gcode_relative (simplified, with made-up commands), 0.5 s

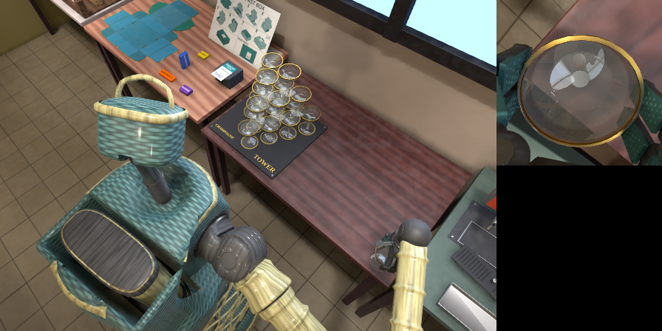R 431 -605 99, 0 1 -100, 95 32 0, 90. Base. Camera -116 -419 1279, 42 33 -85, 57 -82 -3

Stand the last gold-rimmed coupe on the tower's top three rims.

G91 G1 X14.3 Y28.5 Z62.1 A0.0 B0.0 C0.0 S80.7
